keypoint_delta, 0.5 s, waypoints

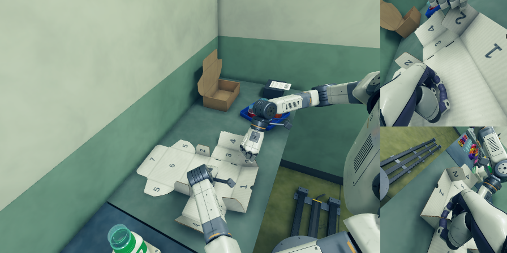R 192 717 609, -12 99 6, -45 0 -89, 0, tips 18 38 106, 19 51 108, 6 44 64, -9 41 57, -21 40 52. L 24 787 540, 0 100 2, -29 2 -96, 0, tips 18 -39 104, 20 -50 105, 6 -45 63, -10 -43 56, -22 -42 51. Base. Camera 1564, -6 64 76, 100 9 0

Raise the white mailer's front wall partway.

R420504541554500472554500472t501512494i502488493m500502498r499503498l500502498 L500516498501499495501500495t502487494i502510495m500500500r500501500l500500500 B500500500
